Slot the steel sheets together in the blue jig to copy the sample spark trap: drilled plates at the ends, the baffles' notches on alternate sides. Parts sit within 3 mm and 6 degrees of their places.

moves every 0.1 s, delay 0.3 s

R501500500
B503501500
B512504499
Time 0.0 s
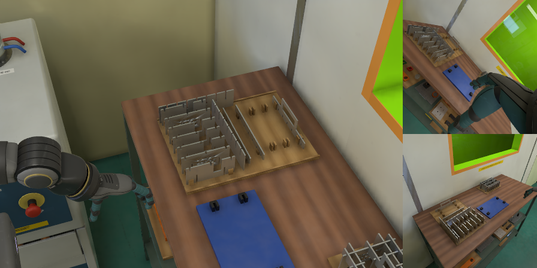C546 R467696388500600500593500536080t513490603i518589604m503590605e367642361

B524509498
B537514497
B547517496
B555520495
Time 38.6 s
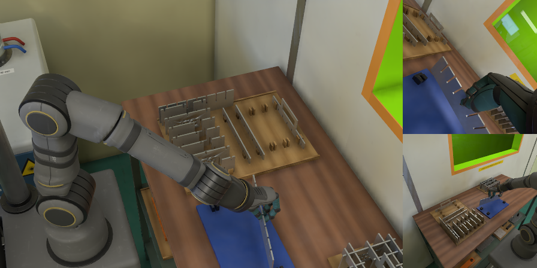C546 R537734410511599501593489536000t515534604i518544605m503542605e441652409

R500499499500499500500
R500499499499498500500
R500499499499497500500
R500498500498496500500
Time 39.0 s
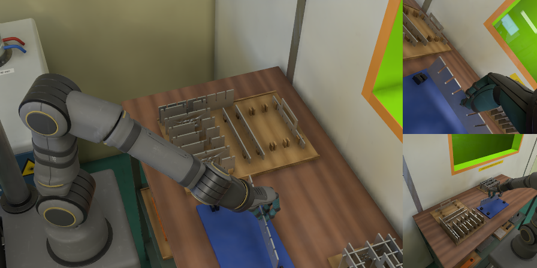C546 R537734410511599501593489536000t514534604i518544605m503543605e441652409

R501498500498495500500
R501498500497494499500
R501498499497494499500
R500498499498495499500
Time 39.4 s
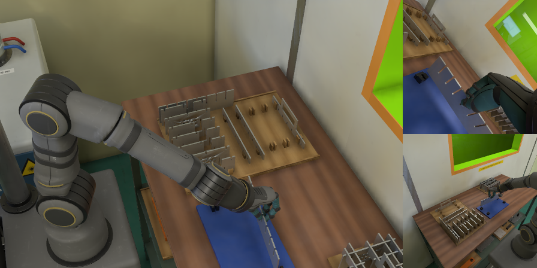C546 R536734410511599500592489539000t514534604i518544605m503543605e441652409

R500498500498496500500
R500499500499497500500
R501499500499498500500
hold
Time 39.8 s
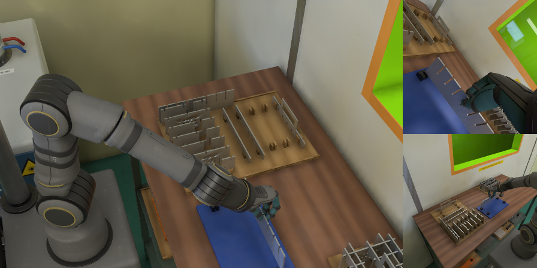C546 R537733410512599498589490544000t514534604i518544605m503543605e441652409

hold
R500499500
Rt498521490i499486493
hold
hold
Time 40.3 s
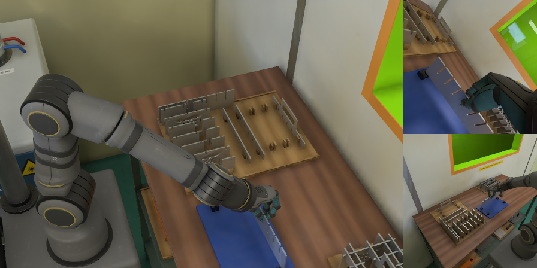C546 R537733410512599498588490546000t514534604i518544605m503543605e442652409

R500499500500500501500
R500500500i501485492
R500500500501501502500
R500501500501502502500
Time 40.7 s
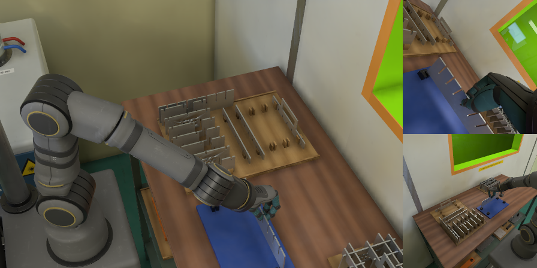C546 R537733410512599498588490546000t513534604i515544605m503543605e441652409

R501501500t498521490i499486493
R501502500i499488494m501492496
R501503500
R500504500i497491496m501491495
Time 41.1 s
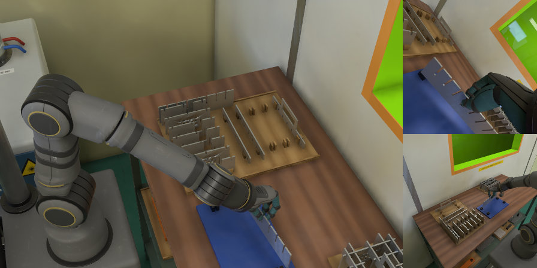C546 R536734410510599498589492545000t513534604i518543604m503544605e442652409

R500505500
R500506500t502521491i498490496m500489495
hold
hold
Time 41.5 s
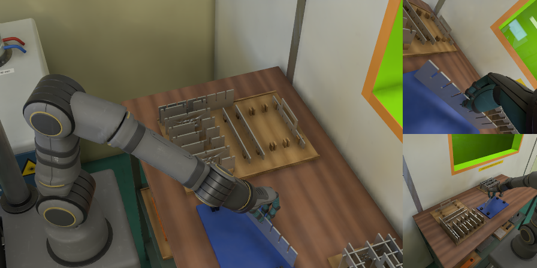C546 R536735410510599498589492545000t510534604i519543604m505545606e443652409

Rt503521491i498490495m498488494
hold
hold
R500497500t505522490i500487494m502492495
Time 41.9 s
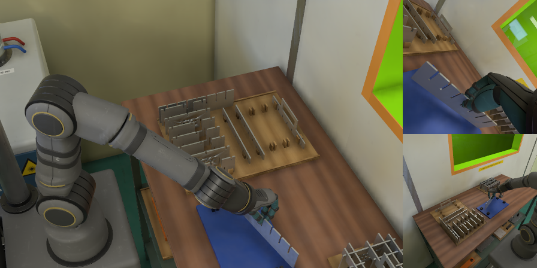C546 R536736410510599498589492545000t510534604i518543604m506545606e443652409

R500495500
R500495500500501500500
R501496500500503500500i496492496
R501497500499505500500i495496498m502490495
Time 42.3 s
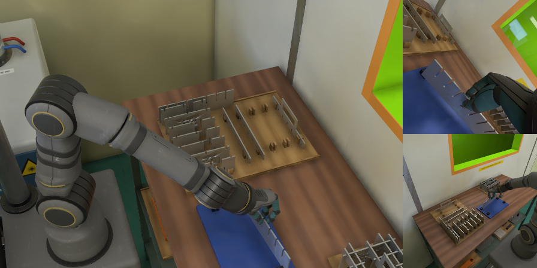C546 R536736410510599498589492545000t511533605i521542604m502544605e443652409

R501497500499507499500
R500497500499508499500t505522490i497491496
R500497500499509499500i498488494
R499497500499510499500
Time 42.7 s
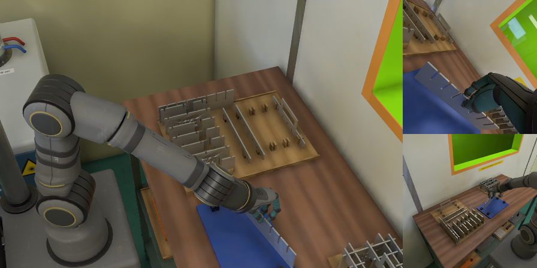C546 R537735410510599498590492542000t510534604i519543605m502545606e442652409

R500497501499511498500
R500497501499511498500
R500497501499511498500
R500497501499510499500
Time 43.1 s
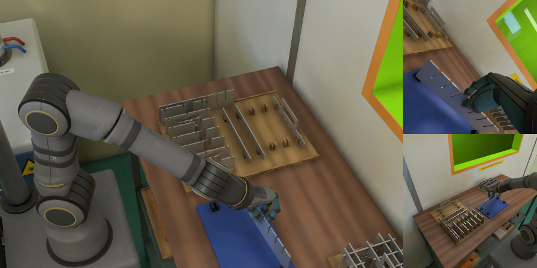C546 R536734410511599496594491533000t511534604i520543604m502545606e440652410

R501496500499510499500
R501497500499508499500t506522490i496491495m502489493
R501498500499506499500
R500498500499504499500
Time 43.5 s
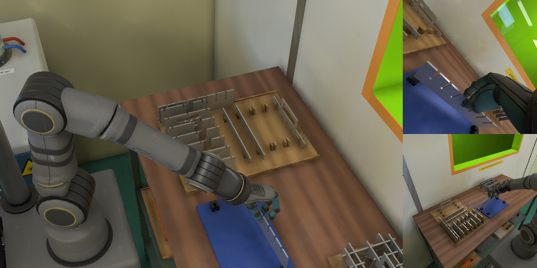C546 R536734411512599493597490522000t511533604i520542604m502545606e438652411

hold
Ri502487494m503493496
Rm502496498
Rt500521491i502485494
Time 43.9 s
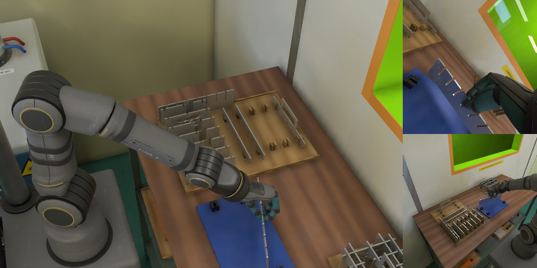C546 R537733411512599492598489517000t513533604i515544604m502541604e437652411

hold
Rt497518491i502486494
Rt498517493i498489495m500497499
R501497499t498516493i496492496
